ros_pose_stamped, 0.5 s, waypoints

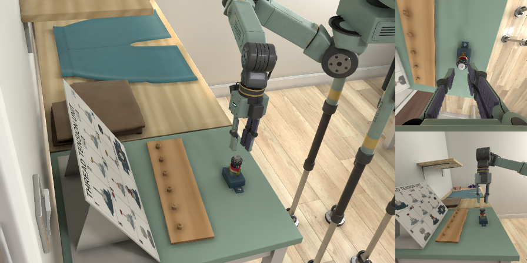R 612 253 137, 7 13 -99, -97 -21 -10, 29. Camera 969 1082 885, -21 -75 -63, -98 20 9
pose: {position: {x: 0.6124, y: 0.2529, z: 0.1373}, orientation: {x: -0.777, y: 0.625, z: 0.015, w: 0.075}}
gripper: {position: 0.0289}

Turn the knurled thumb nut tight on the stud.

pose: {position: {x: 0.6063, y: 0.2330, z: 0.1731}, orientation: {x: -0.794, y: 0.554, z: 0.056, w: 0.241}}
